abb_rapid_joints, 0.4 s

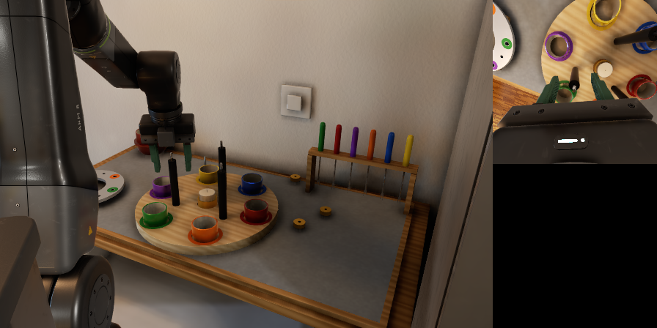R joints 14 23 96 1 51 -4, 482 -170 136, 17 -3 -99, -18 -98 0, 58. Torso joints 462. Base. Camera -337 -146 511, 88 -21 -42, -23 -97 -1
MoveAbsJ [14.0,23.0,96.4,0.8,50.6,-3.9], vmax, fine, tool0;
g_MoveTo 58.2;
Set_torso [462.1];
Set_base [0.0,0.0,0.0];

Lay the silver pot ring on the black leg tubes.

MoveAbsJ [10.2,21.4,88.6,0.2,61.5,-1.1], vmax, fine, tool0;
g_MoveTo 63.5;
Set_base [0.1,0.1,0.0];
